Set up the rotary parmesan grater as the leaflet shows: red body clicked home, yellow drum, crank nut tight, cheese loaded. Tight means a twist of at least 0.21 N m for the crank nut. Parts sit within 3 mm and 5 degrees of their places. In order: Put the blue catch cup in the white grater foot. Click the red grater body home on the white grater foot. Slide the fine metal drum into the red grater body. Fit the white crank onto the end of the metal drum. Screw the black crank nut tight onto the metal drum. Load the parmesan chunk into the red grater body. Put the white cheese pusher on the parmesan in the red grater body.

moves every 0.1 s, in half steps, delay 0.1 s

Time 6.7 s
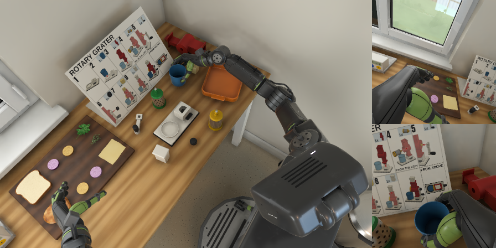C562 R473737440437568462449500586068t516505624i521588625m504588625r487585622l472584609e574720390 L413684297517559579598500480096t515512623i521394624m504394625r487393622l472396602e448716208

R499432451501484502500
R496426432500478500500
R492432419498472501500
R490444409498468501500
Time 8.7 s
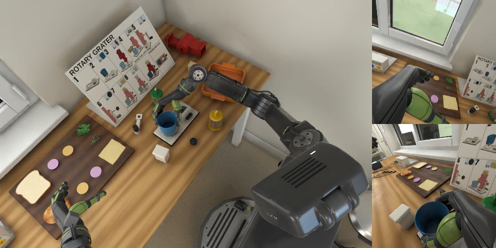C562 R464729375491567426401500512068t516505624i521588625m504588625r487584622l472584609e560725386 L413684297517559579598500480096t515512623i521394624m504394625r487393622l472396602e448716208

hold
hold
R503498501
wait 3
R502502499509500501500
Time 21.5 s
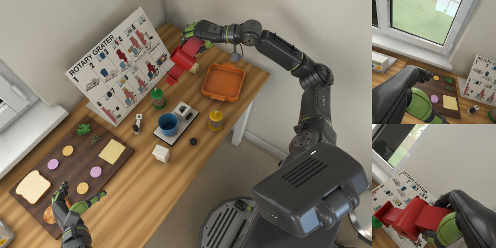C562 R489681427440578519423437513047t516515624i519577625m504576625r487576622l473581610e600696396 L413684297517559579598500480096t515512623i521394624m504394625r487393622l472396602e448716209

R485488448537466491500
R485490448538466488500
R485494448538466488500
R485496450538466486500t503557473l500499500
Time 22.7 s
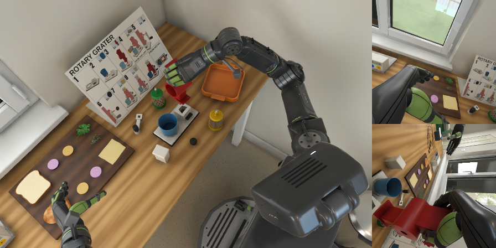C562 R478685395444571542438497421047t516515624i519577625m504576625r487576622l473580610e576696400 L413684297517559579598500480096t515512623i521394624m504394625r487393622l472396602e448716208

R494538466509492496500
hold
R503502497t502557473l500499500
hold
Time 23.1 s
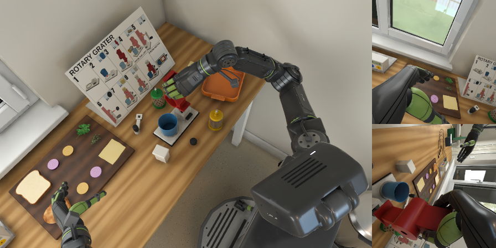C562 R476691389443570543442504418047t516515624i519577625m504576625r487576622l473580610e575698399 L413684297517559579598500480096t515512623i521394624m504394625r487393622l472396602e448716208

hold
hold
R513502501501500508500
R527508502501500517500
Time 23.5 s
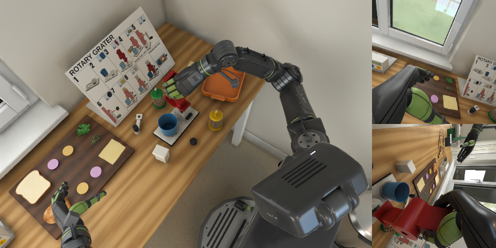C562 R477692389443570543442503418047t515515624i519577625m504577625r487576622l472580610e575698399 L413685297517559579598500480096t515512623i521394624m504394625r487393622l472396602e448716208

R534510503500498520500
R529510501499498518500
R515510500
R504510498
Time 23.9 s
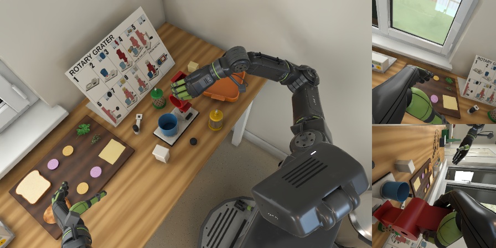C562 R482694390434562543443495418047t515515624i519577625m504577625r487576622l472580610e589700398 L413684297517559579598500480096t515512623i521394624m504394625r487393622l472396602e448716208

R500506500501500497500
R500502500501500493500
R491500499499500487500
R480502500499500483500
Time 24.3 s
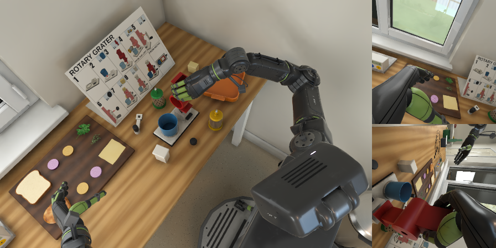C562 R482696390436564542443497418047t515515624i519577625m504577625r487576622l472579610e590700397 L413684297517559579598500480096t515512623i521394624m504394625r487393622l472396602e448716209

R476504499502500484500
R478506499503502486500
R488502496
hold
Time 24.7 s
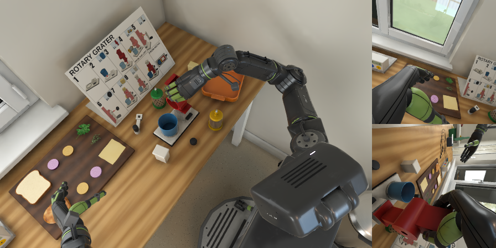C562 R477698390444571543443504418047t515515624i519577625m504577625r487576622l472579610e579701399 L413685297517559579598500480096t515512623i521394624m504394625r487393622l472396602e448716209

hold
hold
R502512499
R502526499
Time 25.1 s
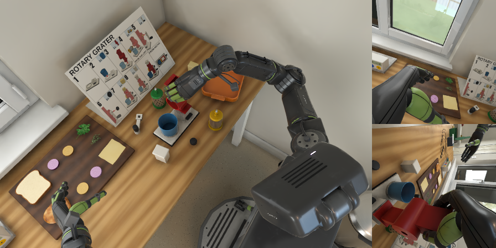C562 R477698390444571543442504418047t515515624i519577625m504577625r487576622l472579610e578701399 L413684297517559579598500480096t515512623i521394624m504394625r487393622l472396602e448716208

R502530499
R502524499
R502524499
R499530503
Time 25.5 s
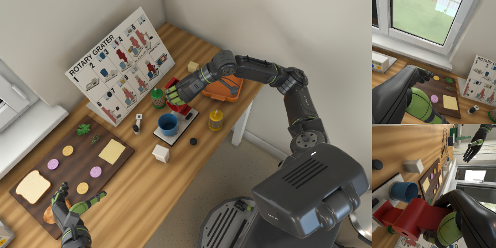C562 R477702390443569544442503419047t513515624i519577625m503577625r487576622l472579610e580703398 L413684297517559579598500480096t515512623i521394624m504394625r487393622l472396602e448716208

R502530504
R505526502t510558473i502466489r501491498l500499500
hold
R499522503
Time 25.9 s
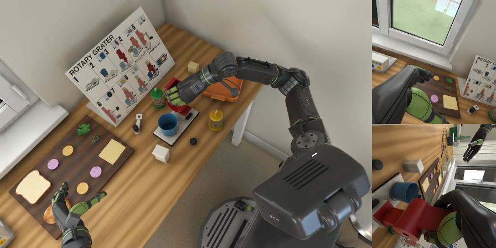C562 R477703390442569544442503419047t512514624i519576625m503577625r487576622l472579610e582703398 L413684297517559579598500480096t515512623i521394624m504394625r487393622l472396602e448716208

R499512503
R501500502500498494500
R501490502
R501484502
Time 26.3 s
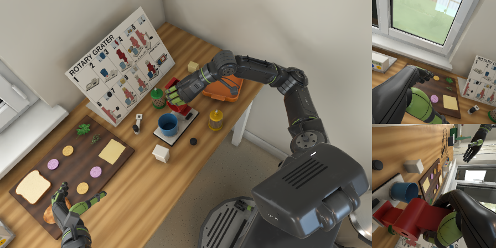C562 R477702390443570543443503418047t515514624i520576625m504576625r487576622l472579610e580703398 L413685297517559579598500480096t515512623i521394624m504394625r487393622l472396602e448716209

R503484501
hold
hold
R502492499t501533492i499482497m500490498r500496499
R504496498t499500500i500499500m500499500r500499500
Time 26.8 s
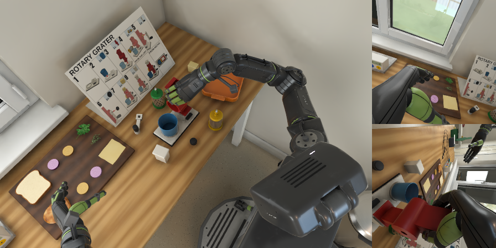C562 R477702390444571542443504418047t517515624i521577625m505577625r488576622l472579610e579702398 L413685297517559579598500480096t515512623i521394624m504394625r487393622l472396602e448716208

Rt500498500i500502500m500502500r500502500l500502500
Rt500496500i500504500m500504500r500504500l500504500
R503498501t500490499i500510500m500510500r500511500l500511499
Rt499482499i500522499m499521500r500520500l500519495
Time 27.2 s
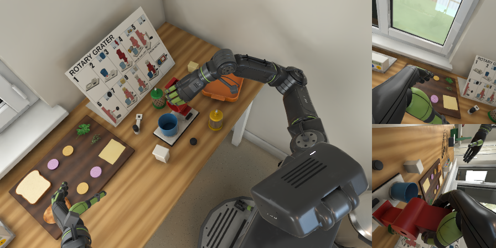C562 R477702390443570543443504418053t516511624i521580626m505579625r488579622l472581610e580702398 L413684297517559579598500480096t515512623i521394624m504394625r487393622l472396602e448716208

Rt499488500i500515500m499514500r500514500l500513496
Rt499495500i500505499m499506499l500505498
Rt500501500i500497500
Rt500502500r500499500l500499501
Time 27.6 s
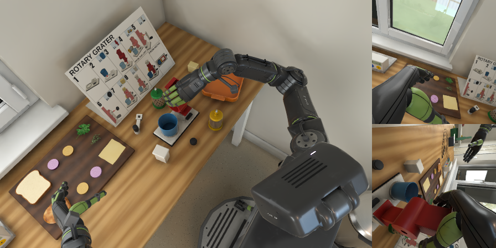C562 R477702390444570543443504418083t515497624i521596625m504596625r488596622l472597606e580702398 L413685297517559579598500480096t515512623i521394624m504394625r487393622l472396602e448716208

Rm500499500
R501500497
hold
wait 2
R508486494
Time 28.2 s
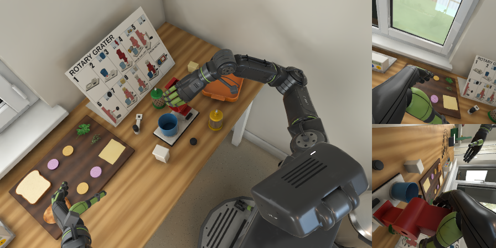C562 R477702390444571543443504418081t515498624i521595625m504594625r488595622l472596607e580702398 L413684297517559579598500480096t515512623i521394624m504394625r487393622l472396602e448716208

R517474489
R525460483
R529452477
R529452477
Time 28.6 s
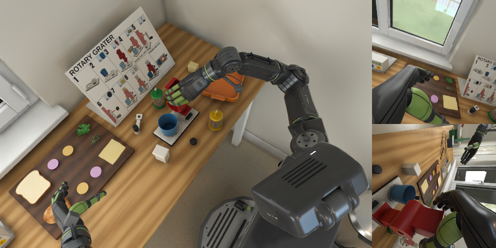C562 R481696387443570543443504418081t515498624i521595625m504594625r488595622l472596607e581700399 L413684297517559579598500480096t515512623i521394624m504394625r487393622l472396602e448716208

R525458481
R515476489
hold
R502498499
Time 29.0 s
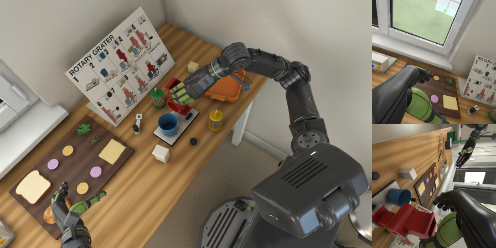C562 R485689384444570543443504418081t515498624i521595625m504594625r488595622l472596607e581697400 L413685297517559579598500480096t515512623i521394624m504394625r487393622l472396602e448716208

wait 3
R501494497e500492500 L502494499
R501486497e503482501 L502486499e501486497
R502472499e503470501 L501472497e501474497
R502460499e500462500 L501460497e499464498
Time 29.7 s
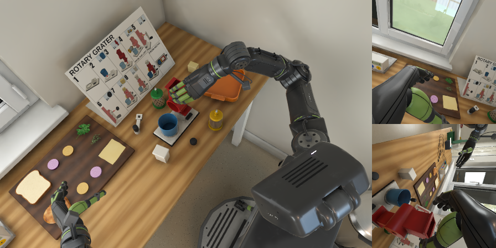C562 R485688384444571543443504418081t515498624i521595625m504594625r488595622l472596607e581695400 L413683297517559579598500480096t515512623i521394624m504394625r487393622l472396602e448714208

R502450499e496458502 L502450499e496456502
R502450499e494458500 L502452499e497456503
R502452499e496458500 L502454499e499458503
R502456499e500458500 L502456499e500458500
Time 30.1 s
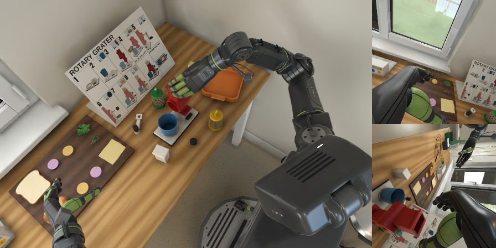C562 R485678384444571543443504418081t515498624i521595625m504594625r488595622l472596607e581686400 L413674297517559579598500480096t515512623i521394624m504394625r487393622l472396602e447705209

R501458497e500458500 L504456498e502460499
R501456497e500458500 L503454497e500458500
R502456499e500458500 L501454497e500458500
R502458499e502460499 L502458499e502460499
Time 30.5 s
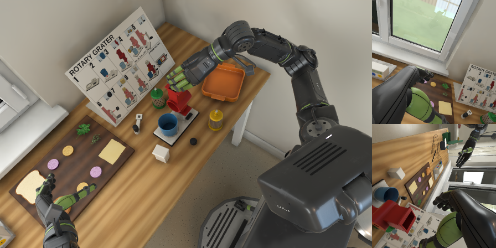C562 R485669384444570543443504418081t515498624i521595625m504594625r488595622l472596607e581677400 L413664297517559579598500480096t515512623i521394624m504394625r487393622l472396602e447696209

R502454499e500458500 L502456499e500458500
R503456497e500458500 L502456499e500460500
R503458497e500460500 L501458497e500460500
R502460499e500460500 L502460499e502460499
